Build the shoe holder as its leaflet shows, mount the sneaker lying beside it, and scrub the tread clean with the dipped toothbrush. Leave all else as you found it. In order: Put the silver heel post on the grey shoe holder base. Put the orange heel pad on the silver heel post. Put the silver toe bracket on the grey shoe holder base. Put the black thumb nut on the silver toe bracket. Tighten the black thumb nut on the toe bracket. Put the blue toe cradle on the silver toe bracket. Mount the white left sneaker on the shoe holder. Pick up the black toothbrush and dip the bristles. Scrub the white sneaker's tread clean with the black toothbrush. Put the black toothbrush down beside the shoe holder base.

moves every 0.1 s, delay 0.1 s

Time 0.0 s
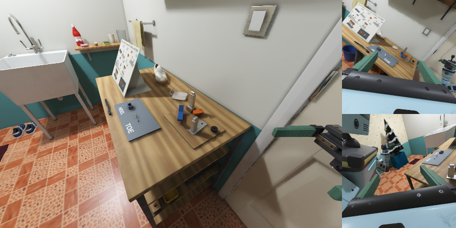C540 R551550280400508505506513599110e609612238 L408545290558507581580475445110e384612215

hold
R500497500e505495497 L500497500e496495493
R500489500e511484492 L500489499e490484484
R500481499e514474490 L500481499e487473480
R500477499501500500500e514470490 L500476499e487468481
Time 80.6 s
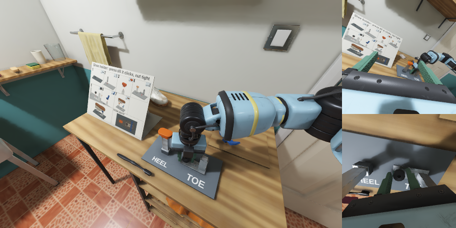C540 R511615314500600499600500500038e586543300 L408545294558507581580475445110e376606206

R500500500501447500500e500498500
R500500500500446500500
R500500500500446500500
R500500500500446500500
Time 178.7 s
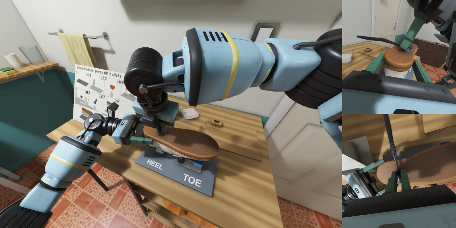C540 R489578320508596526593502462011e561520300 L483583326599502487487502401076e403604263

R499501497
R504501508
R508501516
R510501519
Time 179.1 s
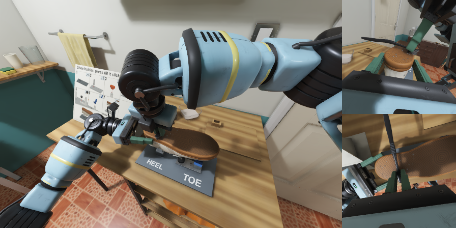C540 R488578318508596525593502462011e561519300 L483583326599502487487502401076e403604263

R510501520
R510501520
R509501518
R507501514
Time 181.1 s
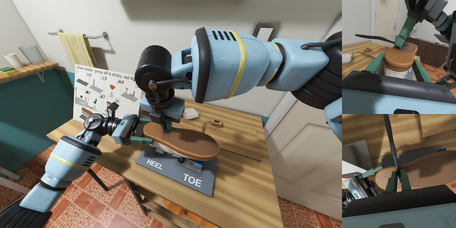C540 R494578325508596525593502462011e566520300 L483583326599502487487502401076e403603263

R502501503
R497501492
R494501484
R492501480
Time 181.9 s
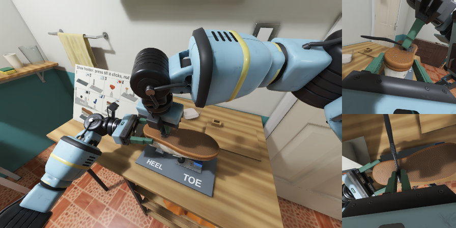C540 R492578319508596526593502462011e564519300 L483583326599502487487502401076e403603263

R500501497
R505501508
R508501516
R510501520
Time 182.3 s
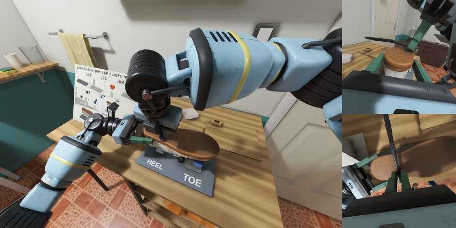C540 R491578317508596525593502463011e564519300 L483583326599502487487502401076e403603263

R510501520
R510501519
R509501517
R507501514
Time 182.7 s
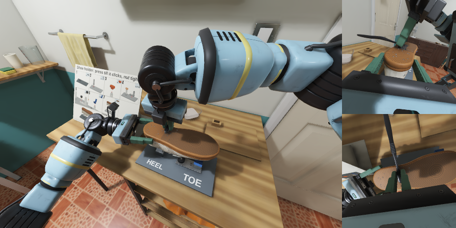C540 R495578325508596525593502462011e567521300 L483583326599502487487502401076e403603263

R502501503e501497499
R497501492
R494501484
R492501480
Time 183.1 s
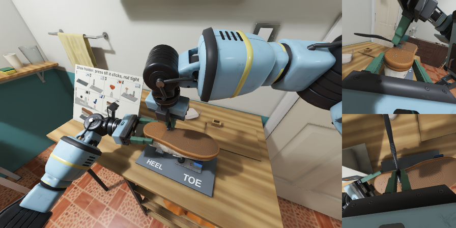C540 R496578326508596526593502462011e568520300 L482583326599502487487502401076e403604263

R492501479
R492501480
R493501482
R495501486
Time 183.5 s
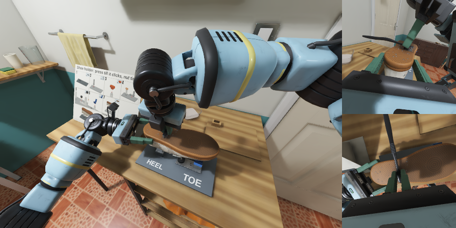C540 R493578318508596526593502462011e566519299 L483583326599502487487502401076e403604263

R500501497
R504501508
R508501516
R510501519
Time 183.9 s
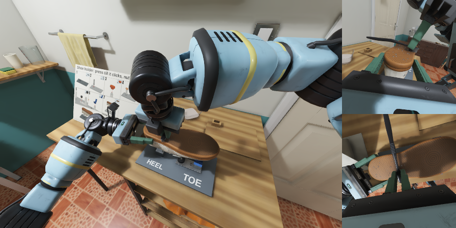C540 R493578316508596525593502462011e566519299 L483583326599502487487502401076e403604263

R510501520
R510501519
R509501517
R507501514
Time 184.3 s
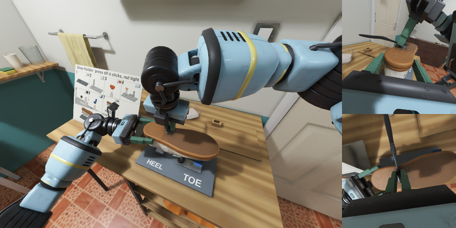C540 R497578324508596525593502462011e569521300 L483583326599502487487502401076e403603263

R502501503
R497501492
R494501483
R492501480
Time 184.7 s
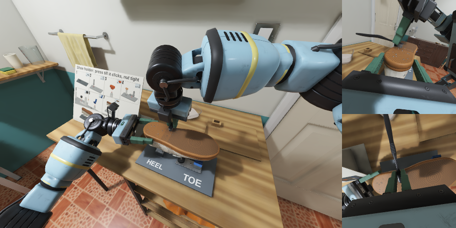C540 R498578326508596526593502462011e570521300 L482583326599502487487502401076e403604263

R492501480
R492501480e493495499
R493501482e493495499
R494501485e494496499
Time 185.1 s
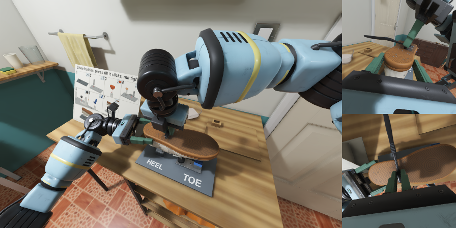C540 R495578317508596526593502462011e567519299 L483583326599502487487502401076e403604263

R497501492
hold
R500501500
hold
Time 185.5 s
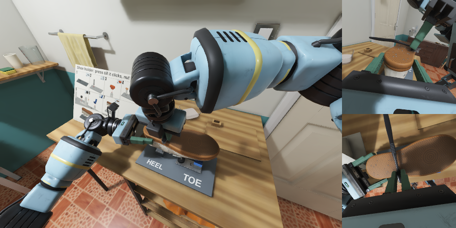C540 R493578313508596526593502462011e566518299 L482583326599502487487502401076e403604263

R501501501
R503501505
R506501511
R509501517
R510502520
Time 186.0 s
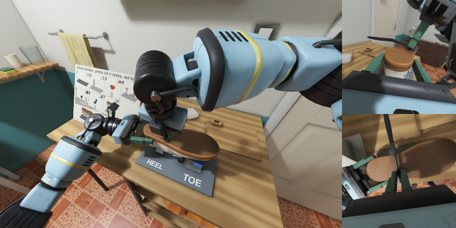C540 R494578316508596525593502462011e567519299 L483583326599502487487502401076e403604263

R510502520
R510502520
R509501518
R507501514
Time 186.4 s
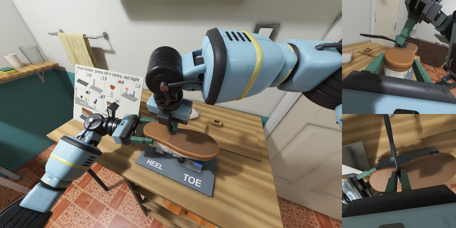C540 R498578324508596525593502462011e570520299 L483583326599502487487502401076e403603263

R502501503
R498501492
R494501484
R492502480
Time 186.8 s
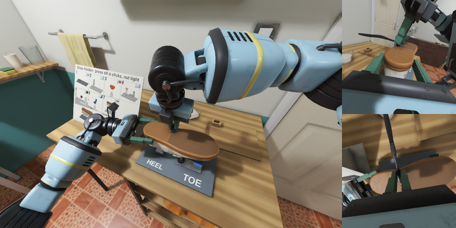C540 R499578324508596526593502462011e571520299 L482583326599502487487502401076e403604263

R492502479
R492502480
R493502482
R495502485
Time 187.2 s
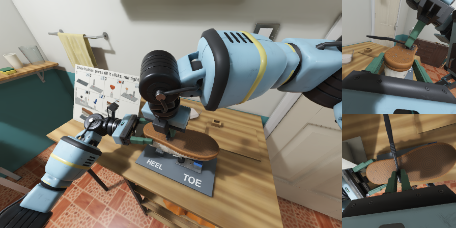C540 R496578316508596526593502462011e569519299 L482583326599502487487502401076e403604263

R499501496
R504501507
R508501516
R510502520
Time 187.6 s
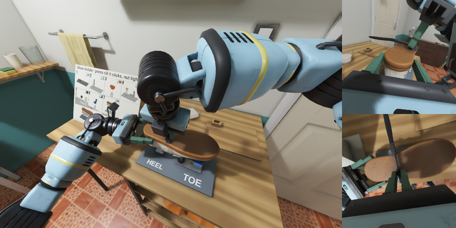C540 R496578315508596525593502462011e569519299 L483583326599502487487502401076e403604263

R510502520
R510501519e507500499
R509501518
R508501516
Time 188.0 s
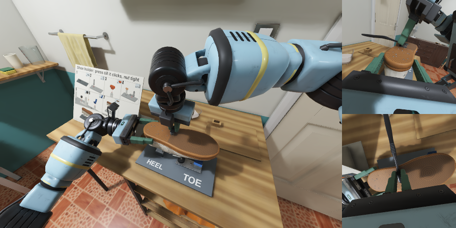C540 R500578323508596525593502462011e572520299 L483583326599502487487502401076e403603263

R504501509
hold
R500501501
hold
R500500501
R501494502
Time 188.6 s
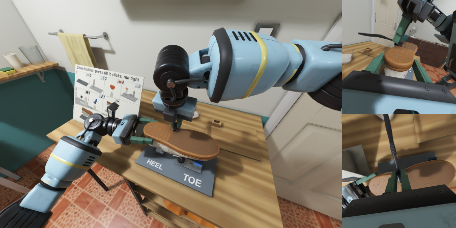C540 R501578326508596525593502462011e573521299 L483583326599502487487502401076e403603263

R502487504501499500500
R505484510503495501500
R509488517505490501500
R512493521506486502500
